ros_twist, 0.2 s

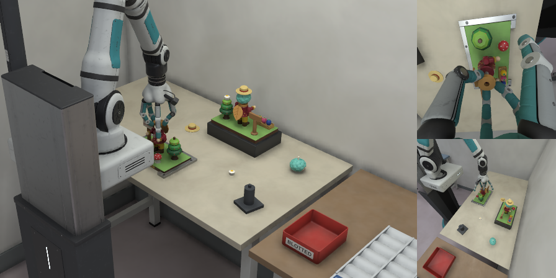R 418 149 136, 0 0 -100, -48 88 0, 29, tips 0 -22 147, 89 -29 145, 14 19 146, -13 18 147, -89 -29 145. Base. Camera -848 -1222 1176, 64 57 -51, 67 -74 2

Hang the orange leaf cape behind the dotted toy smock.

twist: {linear: {x: 0.000, y: -0.007, z: -0.013}, angular: {x: 0.00, y: 0.00, z: 0.03}}
gripper: {position: 0.015}
thumb: {thumb_x: 0.000, thumb_y: 0.000, thumb_z: 0.000}
index: {index_x: 0.000, index_y: 0.000, index_z: 0.000}
middle: {middle_x: 0.000, middle_y: 0.000, middle_z: 0.000}
ring: {ring_x: 0.000, ring_y: 0.000, ring_z: 0.000}
little: {little_x: 0.000, little_y: 0.000, little_z: 0.000}
cmd_vel: {linear: {x: 0.000, y: 0.000}, angular: {z: 0.00}}
